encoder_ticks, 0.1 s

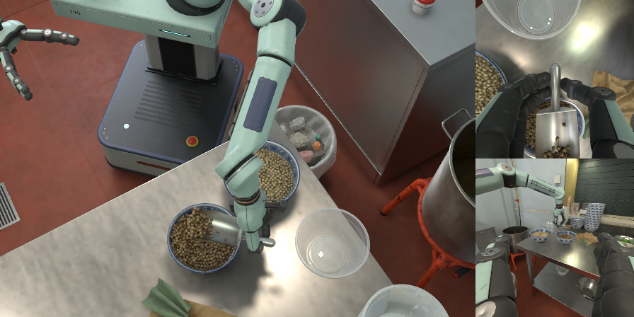R joints 22 27 2 134 58 80 -97, 492 -87 294, 31 95 -7, 95 -31 -3, 152, tips 0 -92 177, 15 90 178, -15 90 178. L joints 34 53 35 62 138 -78 42, 741 522 133, 14 21 -97, 97 16 18, 13, tips 0 20 176, 15 -16 178, -15 -15 178. Torso joints 533. Camera 1273 612 1547, -45 -12 -88, -26 97 0
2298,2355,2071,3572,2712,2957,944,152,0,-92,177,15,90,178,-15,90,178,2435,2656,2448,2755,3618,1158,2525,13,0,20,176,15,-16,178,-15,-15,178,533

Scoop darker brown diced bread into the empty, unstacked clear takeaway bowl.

2298,2355,2071,3573,2712,2957,943,152,0,-92,177,15,90,178,-15,90,178,2445,2654,2455,2754,3630,1159,2519,0,0,-4,165,15,4,170,-15,4,170,533
